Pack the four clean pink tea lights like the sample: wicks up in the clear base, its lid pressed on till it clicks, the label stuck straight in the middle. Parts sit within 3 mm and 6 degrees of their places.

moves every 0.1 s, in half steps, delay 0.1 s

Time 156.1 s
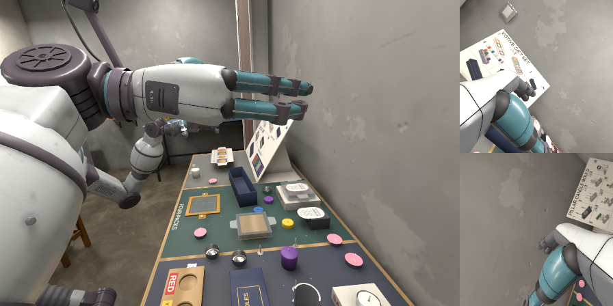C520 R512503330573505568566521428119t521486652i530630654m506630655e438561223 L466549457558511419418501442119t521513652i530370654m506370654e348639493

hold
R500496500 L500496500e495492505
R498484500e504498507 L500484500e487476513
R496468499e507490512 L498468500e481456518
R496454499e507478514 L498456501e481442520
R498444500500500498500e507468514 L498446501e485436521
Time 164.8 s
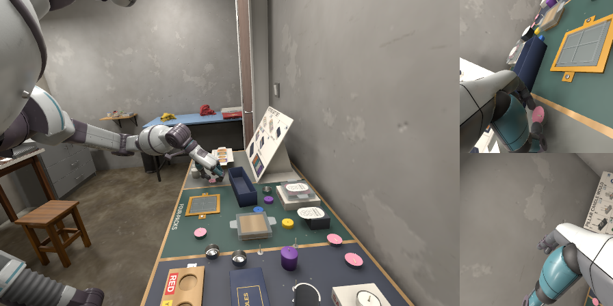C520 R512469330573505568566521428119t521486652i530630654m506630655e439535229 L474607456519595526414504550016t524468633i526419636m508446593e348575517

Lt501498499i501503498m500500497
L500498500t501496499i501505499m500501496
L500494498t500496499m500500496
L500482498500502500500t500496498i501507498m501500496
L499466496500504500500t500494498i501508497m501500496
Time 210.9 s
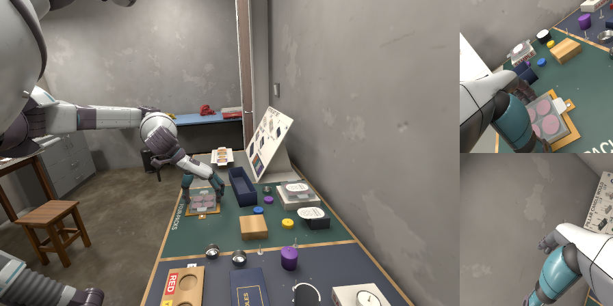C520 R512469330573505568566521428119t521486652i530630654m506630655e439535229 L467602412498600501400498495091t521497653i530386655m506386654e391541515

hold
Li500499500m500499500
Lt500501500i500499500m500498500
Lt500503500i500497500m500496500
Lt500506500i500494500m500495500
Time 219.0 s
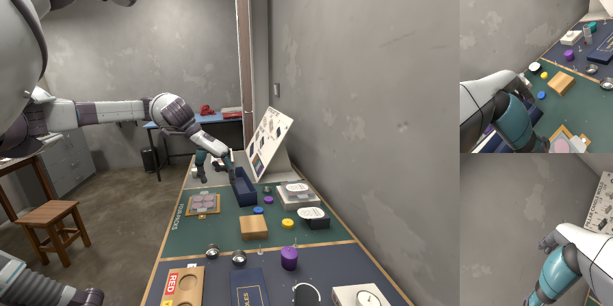C520 R511469331573505568566521428119t521486652i530630654m506630655e439535229 L486580404501600500405501531046t523484648i522391655m508445593e400530512

L570500472498540500500t501495489i501510491
L573502470498540500500t500498495e540496470
L573502470499540498500i501504492e546494464
L570500472499540498500t500500499i501504492
L570500472499538498500t500498499i499500504m500500499
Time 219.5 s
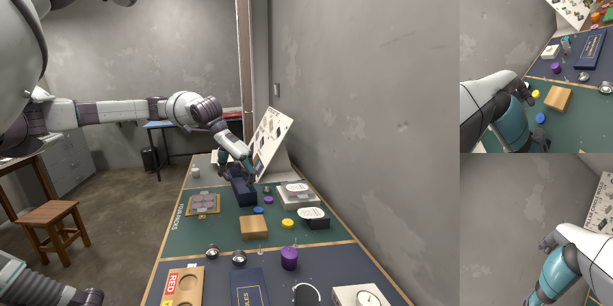C520 R512469330573505568566521428119t521486652i530630654m506630655e439535229 L504580396501600499422501563034t524478637i523404643m508445593e411529503

L573498470499538498500t500501500i499497505
L573500470498540500500t500500501i500500499
L573502470500540500500t500497501i502507494m500500499
L570502472500540498500t500492499i502512493m500500496
L564502474499540498500t501488498i502512496
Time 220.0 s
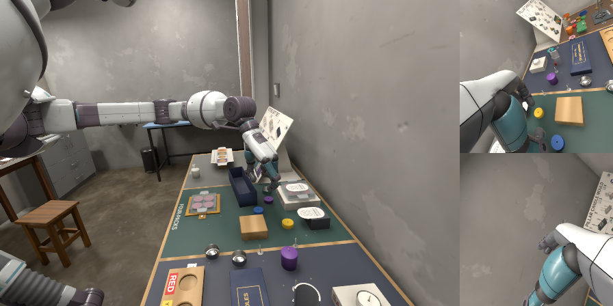C520 R512469330573505568566521428119t521486652i530630654m506630655e439535229 L522580388500600498449502586028t524475637i524408641m508445591e425532486

L557502478499540498500t501492498i501507498m501500496e550508428
L548504481500538498500t500497500i500502500m501500496
L543504482500538498500t500508500i500495497m500501500
L555516478500534498500t500507498i500494496m500500506
L575530471500528498500t500509500i499492499
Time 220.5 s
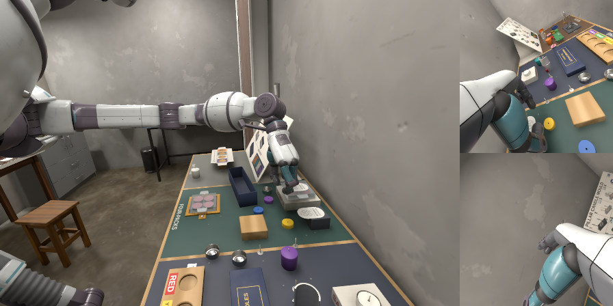C520 R512469331573505568566521428119t521486652i530630654m506630655e439535229 L536581383500600496481504598024t524473636i525412637m509446589e437535466

L576540467502524499500i499494502
L558542473502520499500i499496502
L532530485502514499500
hold
L501500502
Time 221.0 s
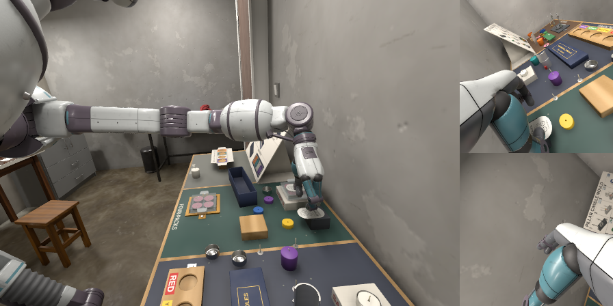C520 R512469330573505568566522428119t521486652i530630654m506630655e439535229 L548589377500600496496504600032t524478636i524406638m509445593e446535441

hold
hold
L502512499500496498500
L504526501500490500500
L503538503500486500500e494516517
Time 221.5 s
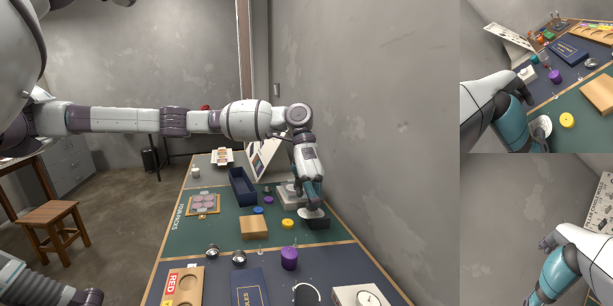C520 R512469330573505568566521428119t521486652i530630654m506630655e439535229 L548591377501600497493503600032t524478636i524406638m509445593e446537443

L503540503500486500500
L503536503500490498500
L502534500
L500524500
hold
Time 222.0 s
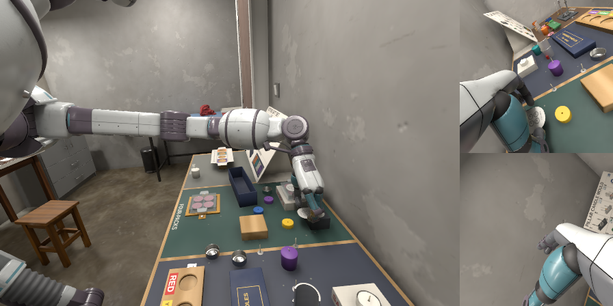C520 R512469330573505568566521428119t521486652i530630654m506630655e439535229 L549600378501600497486503599032t524478636i524406638m509445593e445541444

hold
hold
hold
L500500498t500496497i501504497
L501502496t500495497i501505497
Lt500497499i500499500
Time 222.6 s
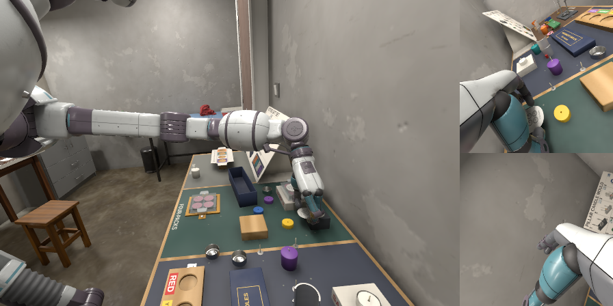C520 R512469330573505568566521428119t521486652i530630654m506630655e439535229 L549601378501600497486503599028t524475634i524408636m509445593e445541444

Li500501500m500500498
Lt500499499i500501498m500501496
Li501503498
Lm500500496
Lt500498500i500502500m500500497
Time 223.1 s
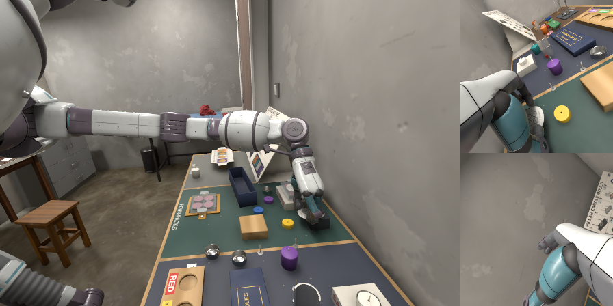C520 R512469331573505568566521428119t521486652i530630654m506630655e439535229 L549601378501600497486503599025t524473633i525410635m509446589e445541444

Lt500498500m500500497
Li500502500m500500498
L500498500500498500500
L500494500t500498500
L500492500500498502500
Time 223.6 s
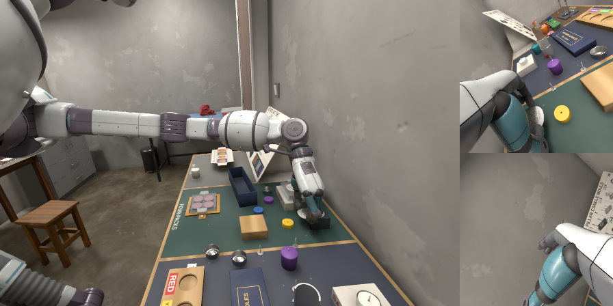C520 R512469330573505568566521428119t521486652i530630654m506630655e439535229 L549600378501600497485503599024t524473633i525412635m509446586e444541445

L500492498m500500501
hold
Lm500500502
Lm500500502
Lt500499499m500500503
Lt500498499
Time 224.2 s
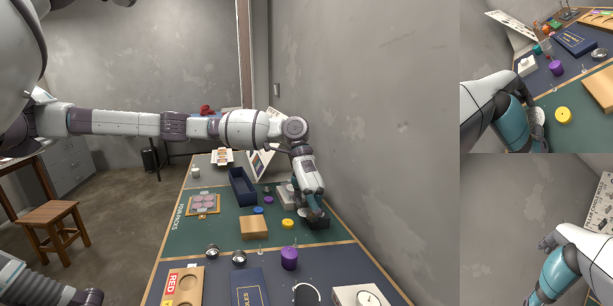C520 R512469331573505568566521428119t521486652i530630654m506630655e439535229 L549599378501600497485503599024t524473634i525412635m509446588e445541444

Lt500497499i500501500m499500500
Li500502500m500500498
L500498500m500500497
L498494500m500500497
L499492498t500496499
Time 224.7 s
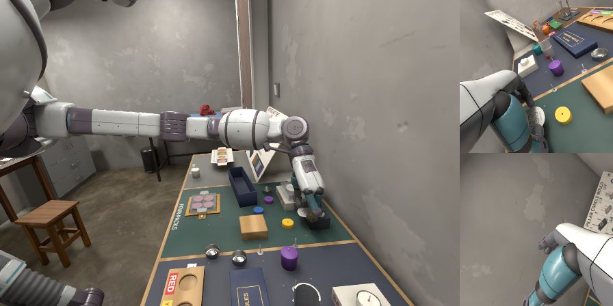C520 R512469330573505568566521428119t521486652i530630654m506630655e439535229 L549599378501600497485503599023t524473634i525412635m509446587e445540445

L499492498
L500492500
L500490502t500499500
L500486502m500500501
L500484500m500500502
